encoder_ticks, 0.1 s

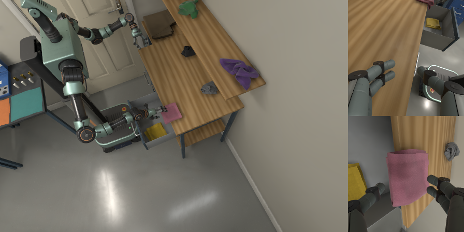R joints -26 52 110 36 -32 20, 478 -403 849, 71 10 -69, 70 0 72, 77, tips 0 -48 145, 12 46 147, -12 47 147. L joints 19 24 84 70 -95 23, 533 224 914, 10 -72 -68, -96 -25 12, 39, tips 0 29 146, 12 -28 146, -12 -28 146. Torso joints 743. Base. Camera 406 -1082 2148, 10 43 -90, 93 -35 -6
1757,2637,3300,2455,1680,2280,77,0,-48,145,12,46,147,-12,47,147,2267,2322,3005,2847,963,2312,39,0,29,146,12,-28,146,-12,-28,146,743,0,0,2048

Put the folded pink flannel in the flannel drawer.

1713,2578,3258,2361,1843,2283,77,0,-48,145,12,47,147,-12,47,147,2267,2322,3005,2847,963,2312,40,0,29,145,12,-28,146,-12,-28,146,743,0,0,2048
